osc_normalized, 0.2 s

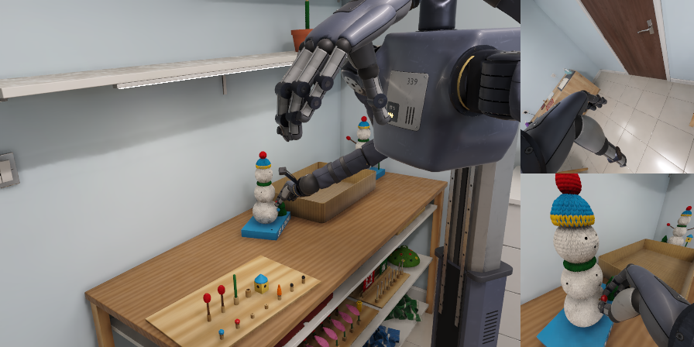R 160 -684 880, 46 -45 -77, -47 -86 21, 4, tips 15 32 124, 16 58 125, 7 44 72, -10 41 63, -22 39 57. L 471 351 1399, 0 0 -100, -100 0 0, 96, tips 15 12 123, 21 -106 124, 4 -106 125, -13 -107 122, -28 -104 102. Camera 694 764 1489, -29 -91 -30, -95 32 -5

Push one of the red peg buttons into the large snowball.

[0.000, 0.000, 0.000, 0.000, 0.000, 0.000, 1.00, 0.000, 0.038, -0.013, 0.007, -0.038, -0.014, 0.000, 0.000, -0.013, 0.000, 0.000, -0.016, 0.000, 0.006, -0.007, 0.000, 0.000, 0.000, 0.000, 0.000, 0.000, -1.00, 0.000, 0.000, 0.000, 0.000, 0.000, 0.000, 0.000, 0.000, 0.000, 0.000, 0.000, 0.000, 0.000, 0.000, 0.000]
